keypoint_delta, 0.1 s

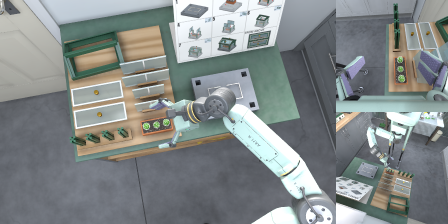R -30 853 140, -72 67 -16, -17 5 98, 120. Base. Camera 1035, 1 98 22, 100 -1 0

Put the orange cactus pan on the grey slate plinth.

R483505513501508506499496506
